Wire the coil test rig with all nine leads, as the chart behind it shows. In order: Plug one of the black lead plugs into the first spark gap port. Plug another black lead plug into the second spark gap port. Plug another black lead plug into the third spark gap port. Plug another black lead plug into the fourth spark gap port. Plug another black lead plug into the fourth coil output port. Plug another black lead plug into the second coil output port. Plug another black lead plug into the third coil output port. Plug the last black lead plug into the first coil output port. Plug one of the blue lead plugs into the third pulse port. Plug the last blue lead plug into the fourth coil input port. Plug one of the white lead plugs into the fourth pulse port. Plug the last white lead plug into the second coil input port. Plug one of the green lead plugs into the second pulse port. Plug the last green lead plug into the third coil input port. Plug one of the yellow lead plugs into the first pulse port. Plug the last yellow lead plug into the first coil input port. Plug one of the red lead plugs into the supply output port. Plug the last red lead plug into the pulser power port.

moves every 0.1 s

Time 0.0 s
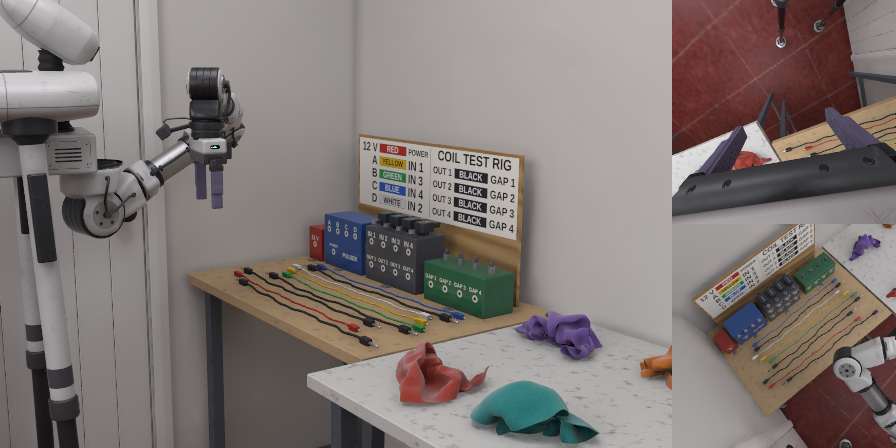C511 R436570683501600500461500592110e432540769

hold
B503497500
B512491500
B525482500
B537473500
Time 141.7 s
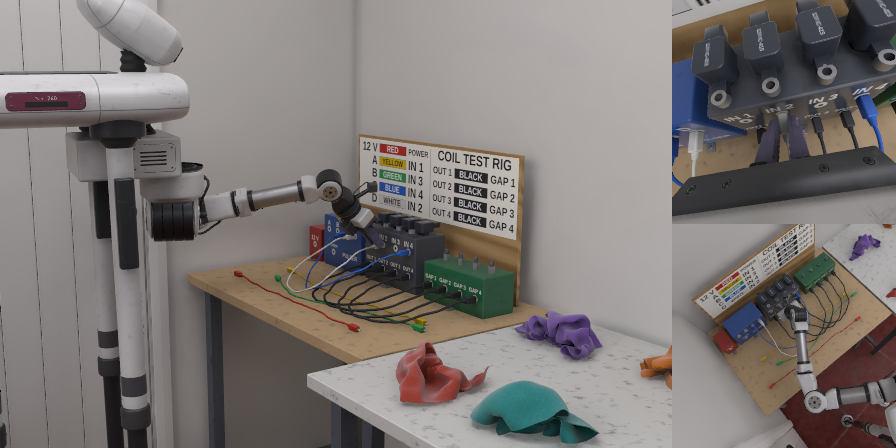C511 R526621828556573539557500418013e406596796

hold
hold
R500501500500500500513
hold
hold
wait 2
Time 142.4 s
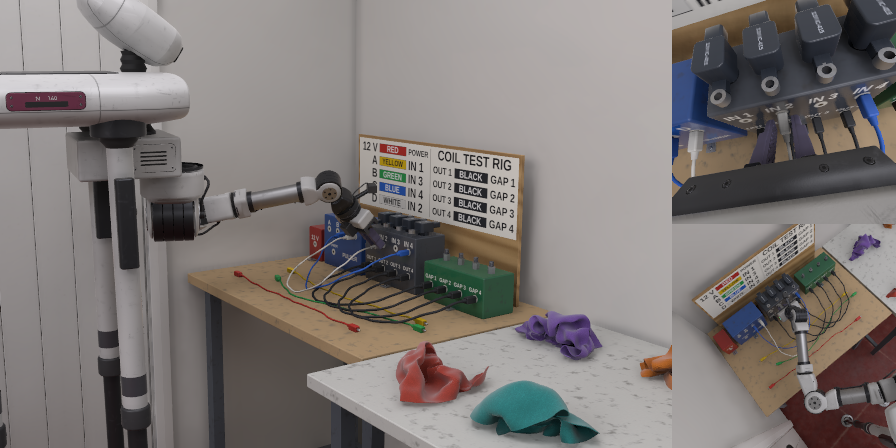C511 R526621828556573539557501418026e406597796

hold
R497493499
R491483497
R482474497500496500500
R473471498500490500500
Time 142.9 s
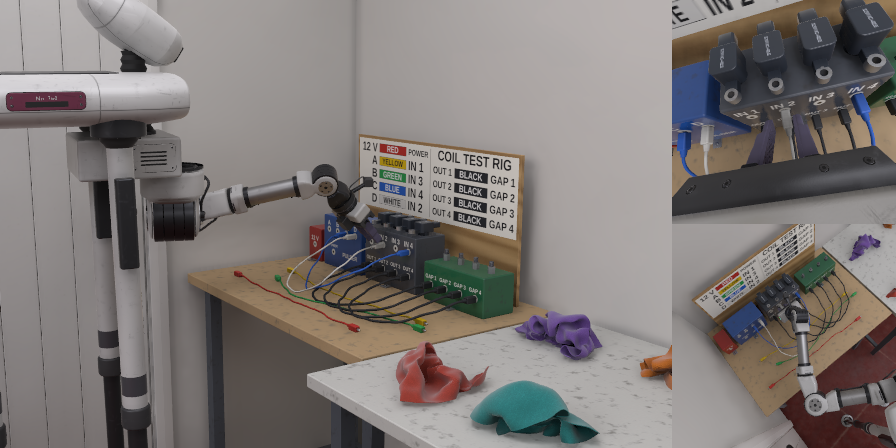C511 R523616827556573540558501419026e403594796

R465473501499485500500
R462478503499482501500
R459483505499481501500
R455488505499480501500
R452493505499480501500
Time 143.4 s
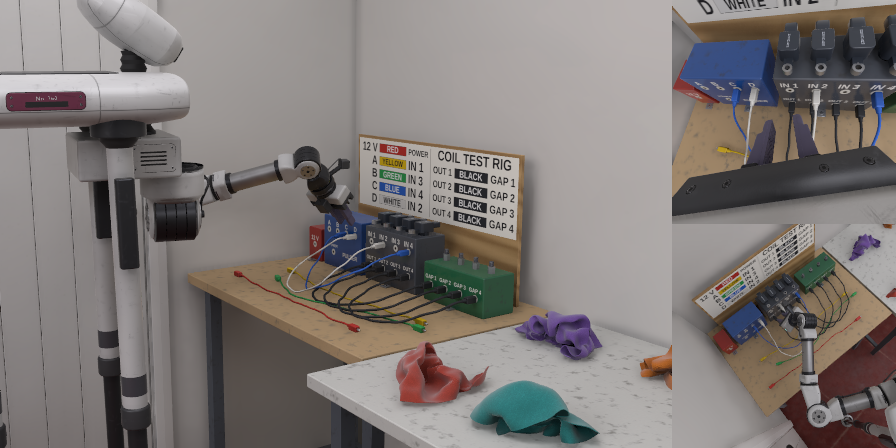C511 R503605828541574554580500440026e393588795

R451497505499481501500
R452503505499481501500
R455509504499480500500
R459517503499480501500
R463523503499481501500
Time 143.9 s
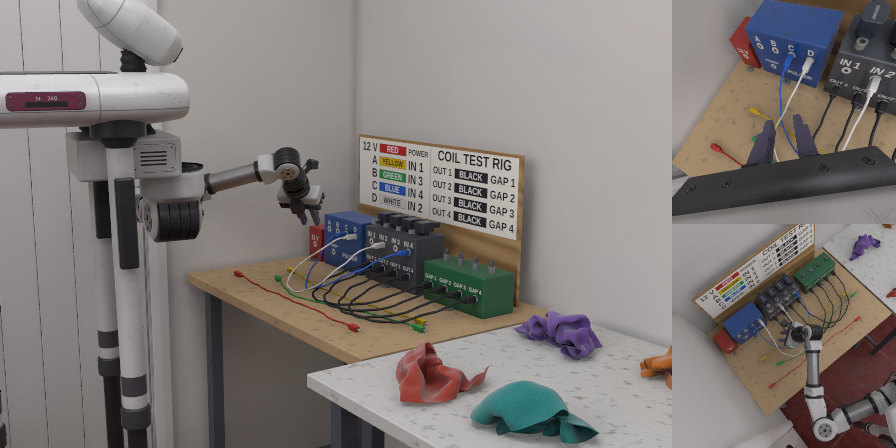C511 R479608830521575563595499470026e381589791

R466530503499481501500
R470536502499480501500
R472540502499480501500e495504497
R474541501499481501500e493493498
R476536501499483501500e494490499
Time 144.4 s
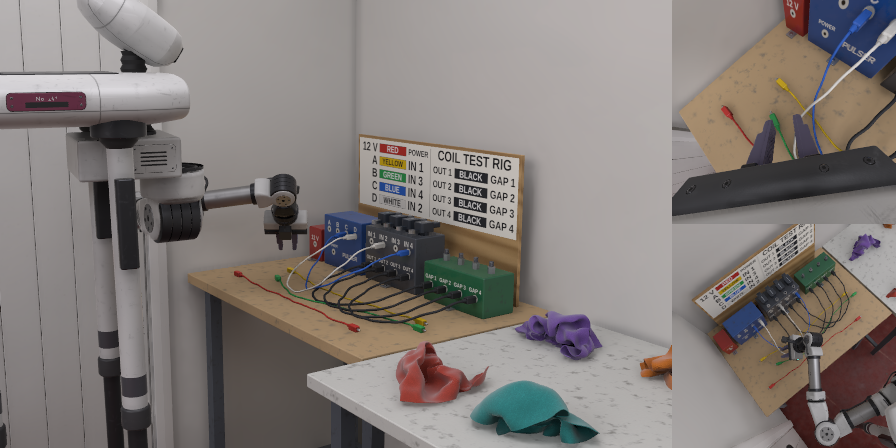C511 R464626831498576565600500504026e376592789

R481529500499486500500e499492500
R488519500500490500500e501494501
R494509500
hold
hold
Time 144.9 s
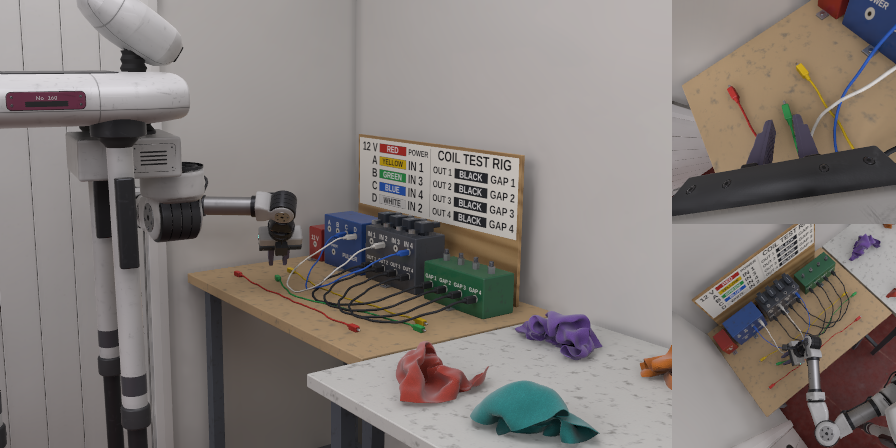C511 R458635832488576564598500518026e376590789

hold
hold
R500509509499497500500
R499518517499494500500
R499523518500494501500
R499521513501496501500
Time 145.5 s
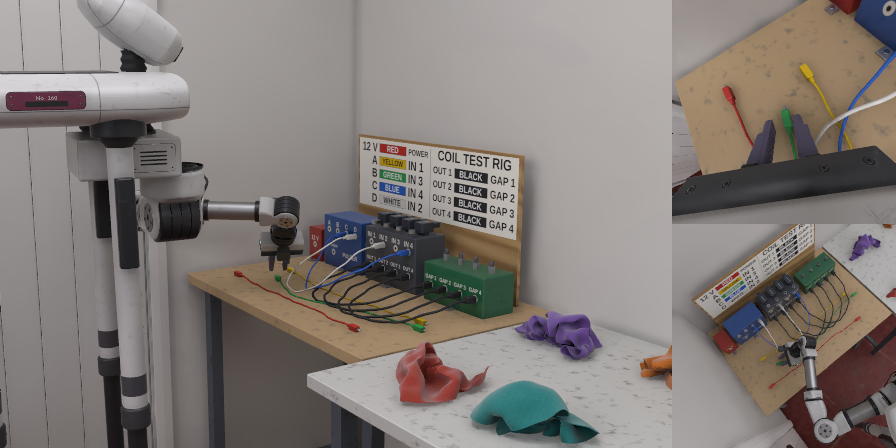C511 R458640837484577562597501524026e378592790

R499518508500498500500
R498516505
R499510503
hold
hold
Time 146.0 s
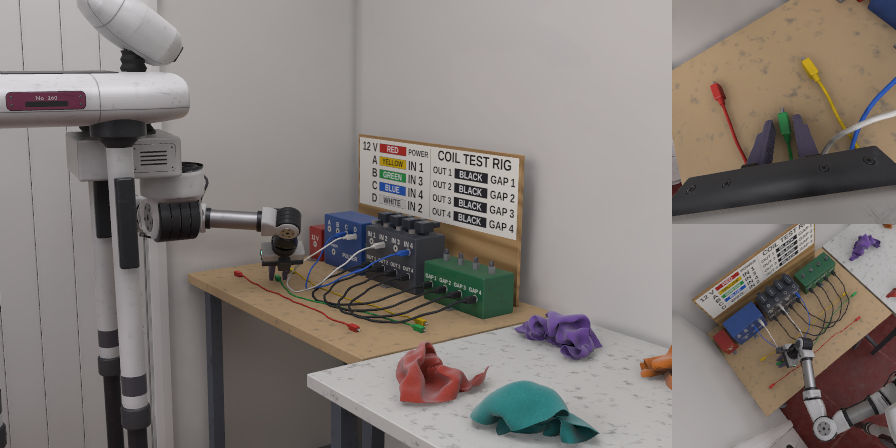C511 R457647839483577562597500526026e379595790

hold
R500500500500500500474
hold
hold
hold
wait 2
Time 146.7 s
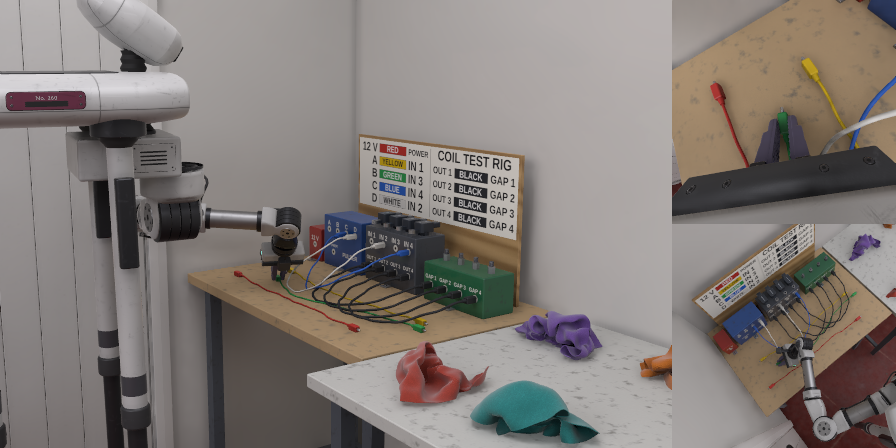C511 R457647839483577562597500526013e379595790

R499493500
R499481501
R497465503500503500500
R493453507500508500500
R490446510500513500500
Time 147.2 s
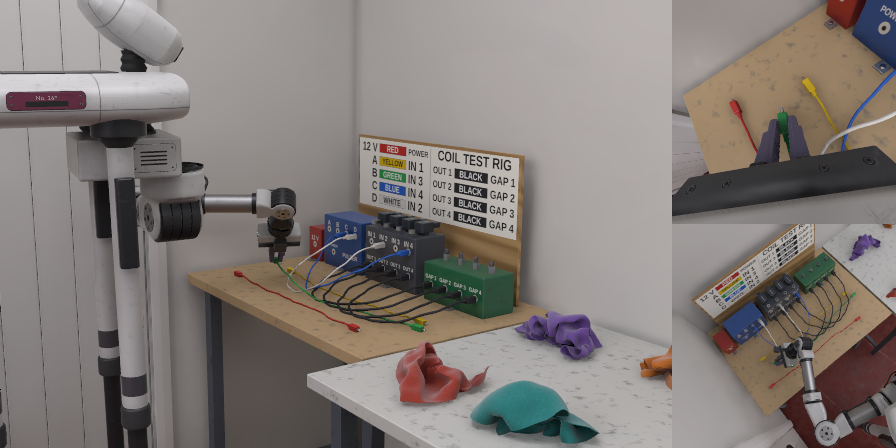C511 R455632841487577563598501519013e376589789

R488444512500515500500
R488444512500514500500
R487444512500513500500
R486444513500513499500
R486444513500514499500
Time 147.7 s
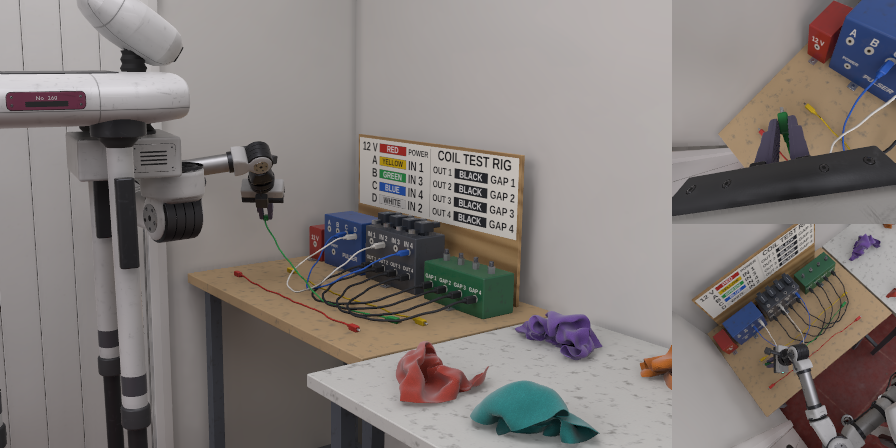C511 R449603847503577564600500494013e364575783

R487445512500514500500
R488445512500514500500
R487445512500514500500
R487444511500515500500
R486444511501515500500
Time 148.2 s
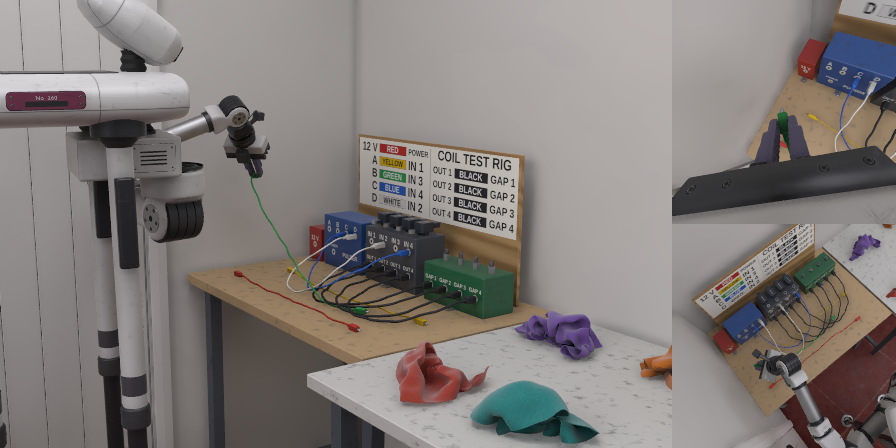C511 R442574852519577561595501469013e358566777

R487445511501514500500
R487445512500514500500
R488445511500514500500
R487444511500514500500
R486444511500514500500
